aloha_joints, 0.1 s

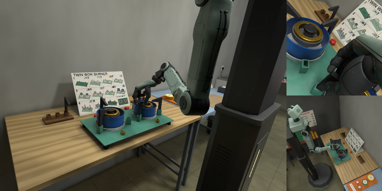R joints 28 -7 117 36 -93 -51, 447 -46 154, -4 11 -99, 85 53 2, 19, tips 20 37 148, 31 75 150, 8 75 150, -14 51 73. Torso joints 769. Base. Camera -247 589 503, 70 -65 -30, -66 -75 10
[0.494, -0.124, 2.049, 0.623, -1.626, -0.885, 0.17, 0.020, 0.037, 0.148, 0.031, 0.075, 0.150, 0.008, 0.075, 0.150, -0.014, 0.051, 0.073, 0.769, 0.000, 0.000, 0.000]

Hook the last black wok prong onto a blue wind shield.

[0.494, -0.111, 2.093, 0.626, -1.673, -0.851, 0.16, 0.020, 0.038, 0.149, 0.031, 0.075, 0.150, 0.008, 0.075, 0.150, -0.013, 0.049, 0.077, 0.769, 0.000, 0.000, 0.000]
